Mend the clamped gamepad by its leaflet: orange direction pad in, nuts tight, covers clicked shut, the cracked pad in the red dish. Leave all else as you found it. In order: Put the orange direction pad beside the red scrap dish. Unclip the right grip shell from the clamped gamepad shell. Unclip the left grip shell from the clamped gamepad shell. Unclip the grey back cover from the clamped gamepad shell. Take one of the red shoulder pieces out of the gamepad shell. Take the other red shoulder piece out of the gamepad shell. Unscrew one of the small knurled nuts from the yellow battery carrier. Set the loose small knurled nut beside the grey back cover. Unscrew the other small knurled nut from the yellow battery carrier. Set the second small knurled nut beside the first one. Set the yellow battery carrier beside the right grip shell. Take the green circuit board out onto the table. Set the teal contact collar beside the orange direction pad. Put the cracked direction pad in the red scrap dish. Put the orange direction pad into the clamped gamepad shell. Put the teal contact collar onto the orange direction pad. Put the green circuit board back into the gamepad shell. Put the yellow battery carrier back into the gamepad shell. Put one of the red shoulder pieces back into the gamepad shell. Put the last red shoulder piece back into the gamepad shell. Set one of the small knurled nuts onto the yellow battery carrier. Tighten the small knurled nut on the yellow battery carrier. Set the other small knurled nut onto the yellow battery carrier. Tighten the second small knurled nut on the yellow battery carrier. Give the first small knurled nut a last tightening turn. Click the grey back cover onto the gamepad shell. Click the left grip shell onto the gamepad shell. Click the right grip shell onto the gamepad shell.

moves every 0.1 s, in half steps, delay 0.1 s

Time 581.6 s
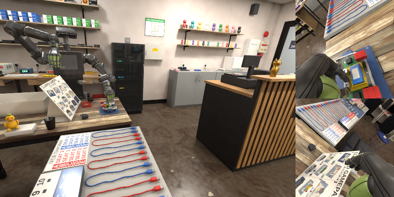C519 R322537531499600500542500409096t515488623i521606624m504606625r487607622l472604602e237471547 L418612537499600501441499580000t510463623i518442625m507455563r490458556l478458551e400581631

Lt500502500i499498500
Lt500504500i499497500
hold
Lt500502500
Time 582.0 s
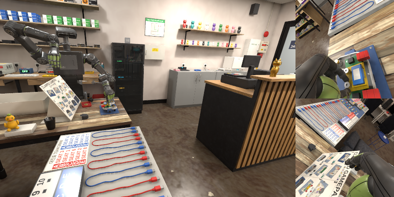C519 R322537531499600500542500409096t515488623i521606624m504606625r487607622l472604602e237471547 L418612537500600502436499577004t511466623i516439625m507456564r490459557l478459552e399582630

L501498502501522502500i500499500
L505498503501562502500i500499499
L505498503500588500500
L497500499498596501500
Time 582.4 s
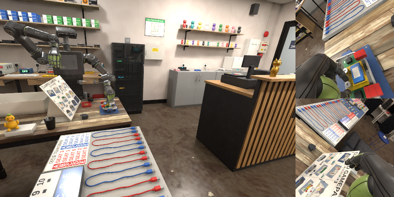C519 R322537531499600500542500409096t515488623i521606624m504606625r487607622l472604602e237471547 L419612538499600502454498589006t511468623i516438625m507456564r490459557l478459552e402579632

L492498496498576501500t504497501i499501501m499500510r500501509l501502508
L493496498498538501500i500505501
Lt504497501i499501501
Lt502501500i500504500
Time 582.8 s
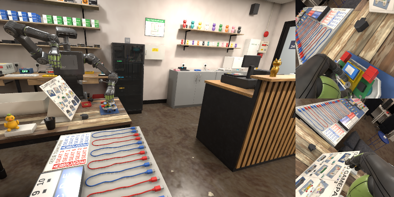C519 R322537531499600500542500409096t515488623i521606624m504606625r487607622l472604602e237471547 L418612537500600501504499600004t513467624i516438625m506457571r490460563l479461558e407574633

Lt502491497i501508497
L496500501500500500500t504474489i504524489m500500498r500499498l500500498
Lt506460479i508536478m500500497r500500497l501500497
Lt507458475i507539474
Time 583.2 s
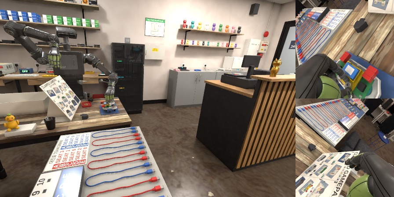C519 R322537531499600500542501409096t515488623i521606624m504606625r487607622l472604602e237471547 L418612537500600501504499600000t513464623i520442625m506456573r490460565l479461559e407574633

L494498500500494500500t508459475m500500497r500500497l501499497
L498496501500480500500t511461478i506536478m500500497r500500497
L500496500500470500500t511468484i505530484m500500497l500500498
L501496502500468500500t511475489i503523489m500500497r500500497l500500498
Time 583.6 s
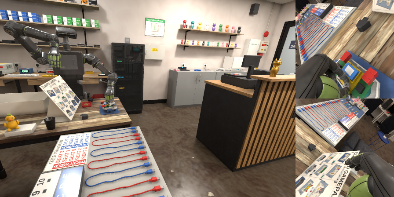C519 R322537531499600500542500409096t515488623i521606624m504606625r487607622l472604602e237471547 L418612537499600501495499600000t509463623i517443624m506456569r490460561l479460555e406575633

L501496502500468500500t511482494i502515494m500500497l500500498
L501498502499468498500t511485495i500512495m500500497r500499497l500499498
L498496501501466497500t512484495i500513495m501500497l500499498
L496498501502466499500t510486496i500512496m501500497l500499498
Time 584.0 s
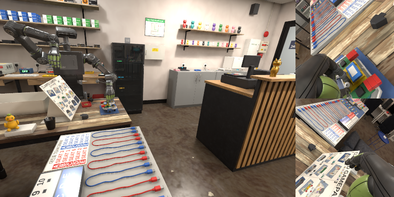C519 R322537531499600500542501409096t515488623i521606624m504606625r487607622l472604602e237471547 L419612537500600501471499596000t511464623i516442624m506456565r491460558l479460553e405577634

L494498500500468500500t508482493i503517493m500499498r499499499
L492496501500468500500t509476489i504522490l500499499
L491496499500468500500t509473488i505525488r499499499
L491496499500468500500t509468484i506530484r500498499
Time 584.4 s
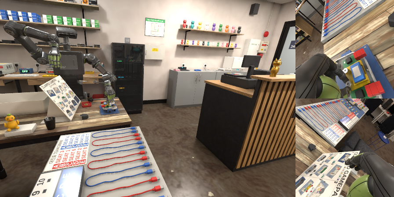C519 R322537531499600500542500409096t515488623i521606624m504606625r487607622l472604602e237471547 L419612538500600502448499585000t513463623i516442624m506455563r490459557l478459551e402580632

L491496499500476500500t505484494i503516494r500499500
Lt501501500i500499500r500501501
Lt501503500i499497500
Lt502503500r500501500
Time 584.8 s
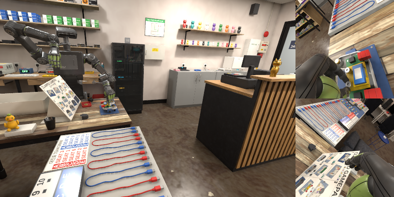C519 R322537531499600500542500409096t515488623i521606624m504606625r487607622l472604602e237471547 L419612538500600502436499577001t511463623i516441625m506455563r490458557l478458551e400581630

hold
L496496499500500500500
L500498500500522500500t501500500
L507498502500562500500
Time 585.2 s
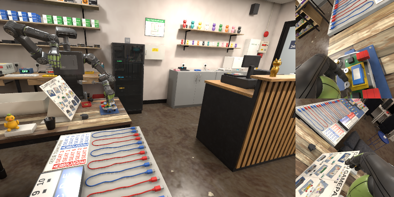C519 R322537531499600500542500409096t515488623i521606624m504606625r487607622l472604602e237471547 L418612537499600502438498578005t512466623i515438625m506455563r490459557l478458551e400581630

L508498504500588500500
L498498501500596500500
L493498498498576501500t502503501i500502501m500501511r500501509l501503509
L493498498498538501500t502499500i500501500l501503508
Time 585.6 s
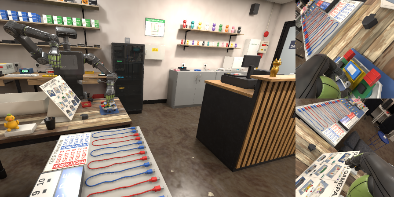C519 R322537531499600500542500409096t515488623i521606624m504606625r487607622l472604602e237471547 L419612537500600501495499600005t513466623i516439625m506455563r490459557l478458551e406575634

Lt504481493i503518493m500501507r500500506l500501505
Lt505463482i507533481m500500498r500499498l500499498
Lt507457475i509539475m500500497r500500497
Lt507458476m500500497r500500497
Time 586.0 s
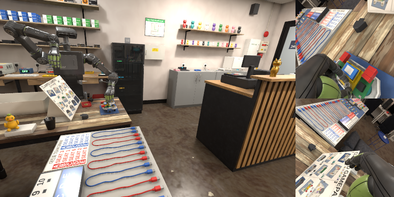C519 R322537531499600500542501409096t515488623i521606624m504606625r487607622l472604602e237471547 L418612537500600501505499600000t514464623i516442624m506457571r490459563l479460557e407574633

L498496501500492500500t507459476i508537476m500500497r500500497l501499498
L498496501500480500500m500500497l501499498
L498496501500470500500m500500497r500499497l500499498
L498496501500468500500
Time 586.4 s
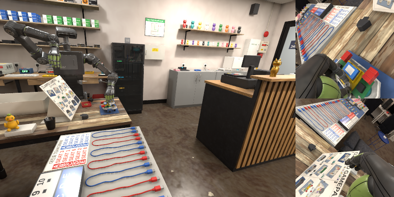C519 R322537531499600500542500409096t515488623i521606624m504606625r487607622l472604602e237471547 L418612537500600501495499600000t513464623i517442624m507456567r490459560l479459554e407574634

L498496501500468500500t509460476m500500497r500499497l500500498
L498496501500468500500
L498496501499468498500
L499496503499468498500t512461477i507536477m500499498r499499499l500499499
